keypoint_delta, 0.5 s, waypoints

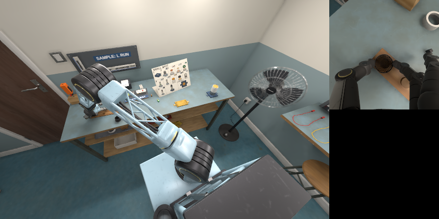R -655 826 595, -41 86 29, 58 0 81, 46, tips 0 -37 176, 30 109 169, 0 33 178, -30 110 169. Base. Camera 858, 0 79 62, 100 0 0

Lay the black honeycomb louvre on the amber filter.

R515462503513501517501502490t500504499i500494503m500494499r500498500 B500500500
